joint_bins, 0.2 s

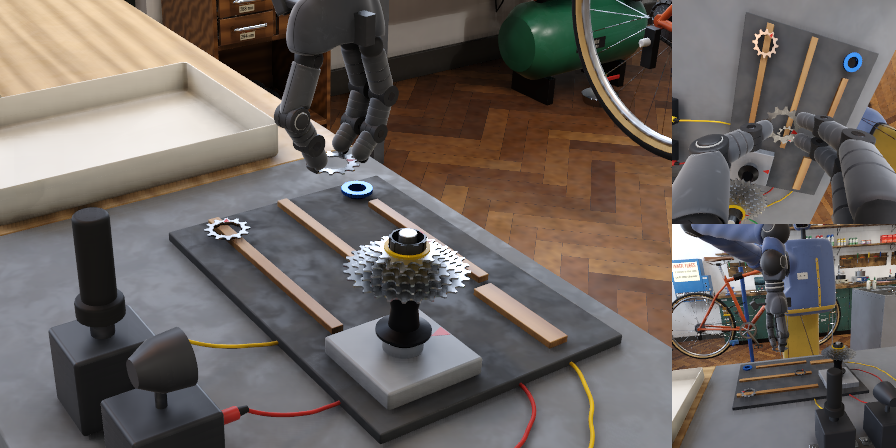R joints 119 43 -124 97 -74 19 -45, 801 -354 160, 0 0 -100, -100 -8 0, 29, tips 0 -26 177, 15 25 178, -15 25 178. Torso joints 680. Camera 1470 462 630, -56 -68 -47, -78 63 1

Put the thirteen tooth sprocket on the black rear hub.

127 113 135 121 126 134 120 23 128 128 128 128 128 128 128 128 128 128
